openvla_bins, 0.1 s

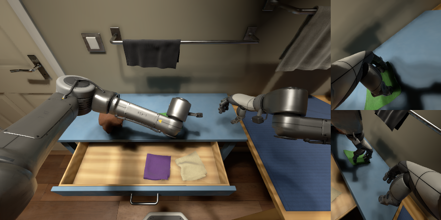R 273 25 609, -6 59 80, -47 -73 50, 47, tips 13 19 134, 25 83 136, 7 83 135, -11 83 132. L 62 52 736, 0 67 75, 3 75 -67, 53, tips 13 -17 134, 25 -86 135, 7 -86 135, -11 -87 131. Base. Head 0 47. Camera 1413, 0 -68 -73

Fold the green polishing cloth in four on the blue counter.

128 128 128 128 128 128 117 128 128 128 128 128 128 128 128 128 128 128 128 128 129 127 128 130 130 133 128 128 128 128 128 128 128 128 128 128 128 128 128 128 128 128 128
